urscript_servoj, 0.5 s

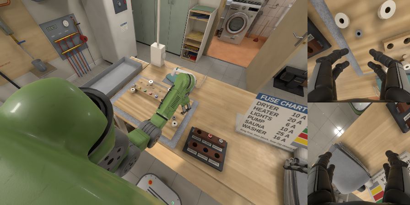R joints 29 -7 88 35 113 156 29, 468 -413 205, 0 1 -100, 58 81 1, 126, tips 18 -74 147, 18 74 147, -18 74 147, -18 -74 147. L joints -1 9 33 74 127 142 17, 568 179 103, 11 -5 -99, 33 94 -1, 49, tips 18 33 147, 18 -32 147, -18 -33 147, -18 32 146. Torso joints 814. Base. Head 37 53. Camera 93 44 767, 48 37 -80, 60 -80 0
servoj([0.5138, -0.1207, 1.5350, 0.6092, 1.9782, 2.7277, 0.5114]) # right
rq_move(0) # right
set_thumb([0.018, -0.074, 0.147]) # right
set_index([0.018, 0.074, 0.147]) # right
set_middle([-0.018, 0.074, 0.147]) # right
set_ring([-0.018, -0.074, 0.147]) # right
servoj([-0.0130, 0.1643, 0.5828, 1.2890, 2.2214, 2.4831, 0.2951]) # left
rq_move(156) # left
set_thumb([0.018, 0.033, 0.147]) # left
set_index([0.018, -0.032, 0.147]) # left
set_middle([-0.018, -0.033, 0.147]) # left
set_ring([-0.018, 0.032, 0.146]) # left
set_torso([0.814])
set_base([0.000, 0.000, 0.0000])
set_head([0.6481, 0.9199])

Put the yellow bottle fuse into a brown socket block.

servoj([0.2390, 0.2085, 0.5082, 1.3201, 2.3141, 2.3664, 0.4272]) # left
rq_move(154) # left
set_index([0.018, -0.033, 0.147]) # left
set_middle([-0.018, -0.032, 0.147]) # left
set_base([0.000, 0.000, 0.0002])
set_head([0.6469, 0.9199])
